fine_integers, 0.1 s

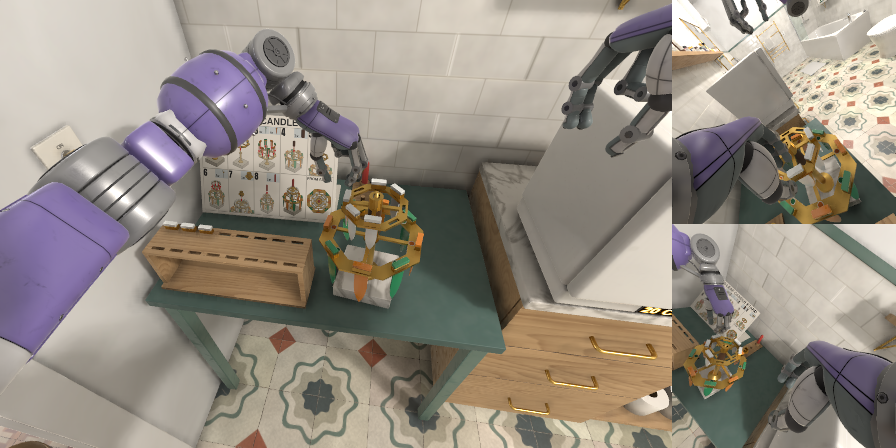R 460 -221 1242, 0 0 -100, 97 25 0, 41, tips 15 19 124, 23 75 125, 7 75 126, -10 40 66. L 584 75 1057, 2 -4 -100, 1 100 -4, 26, tips 15 -26 124, 24 -67 125, 6 -68 126, -10 -40 66. Base. Camera 123 11 1400, 70 10 -71, 14 -99 0
45958,-22138,124224,-19256,-24788,-7,4108,1476,1852,12424,2338,7466,12539,656,7454,12561,-1003,4019,6606,58425,7494,105664,112,31253,-689,2648,1498,-2602,12436,2373,-6716,12496,615,-6784,12554,-1006,-4042,6567,0,0,0

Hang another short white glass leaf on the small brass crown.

45970,-22111,124265,-19261,-24791,-2,4107,1485,1798,12424,2328,7489,12535,651,7432,12557,-1002,4019,6615,58272,10542,105279,-2175,31245,-692,2653,1467,-2674,12440,2369,-6636,12499,612,-6826,12553,-1009,-4040,6584,1,0,0
